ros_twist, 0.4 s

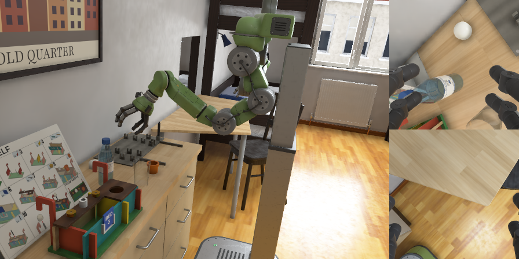R 160 -722 224, 34 -28 -90, -71 -71 -5, 126, tips 18 -74 147, 18 74 147, -18 74 147, -18 -74 147. L 529 256 216, 52 24 -82, -48 -71 -51, 77, tips 19 47 146, 18 -47 147, -18 -47 147, -18 47 147. Base. Camera -89 1504 686, 24 -92 -32, -96 -28 9

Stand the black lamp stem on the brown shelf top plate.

right_twist: {linear: {x: 0.000, y: 0.000, z: 0.000}, angular: {x: 0.00, y: 0.00, z: 0.00}}
right_gripper: {position: 0.126}
right_thumb: {thumb_x: 0.000, thumb_y: 0.000, thumb_z: 0.000}
right_index: {index_x: 0.000, index_y: 0.000, index_z: 0.000}
right_middle: {middle_x: 0.000, middle_y: 0.000, middle_z: 0.000}
right_ring: {ring_x: 0.000, ring_y: 0.000, ring_z: 0.000}
left_twist: {linear: {x: -0.023, y: -0.093, z: -0.092}, angular: {x: -0.52, y: -0.19, z: 0.45}}
left_gripper: {position: 0.077}
left_thumb: {thumb_x: 0.000, thumb_y: 0.000, thumb_z: 0.000}
left_index: {index_x: 0.000, index_y: 0.000, index_z: 0.000}
left_middle: {middle_x: 0.000, middle_y: 0.000, middle_z: 0.000}
left_ring: {ring_x: 0.000, ring_y: 0.000, ring_z: 0.000}
cmd_vel: {linear: {x: 0.000, y: 0.000}, angular: {z: 0.000}}
